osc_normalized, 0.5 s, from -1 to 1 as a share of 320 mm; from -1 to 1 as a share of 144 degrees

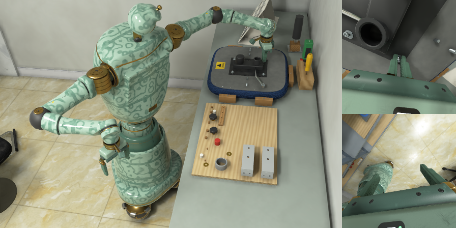R 358 -408 110, -1 0 -100, 0 -100 0, 110. L 374 690 83, 0 0 -100, -73 68 0, 9. Base. Camera 1353 -1007 1367, -55 52 -66, 72 69 -6

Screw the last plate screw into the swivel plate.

[0.000, 0.000, 0.000, 0.000, 0.000, 0.000, -1.00, -0.005, 0.001, -0.012, 0.000, 0.001, -0.097, 1.00, 0.000, 0.000, 0.000]
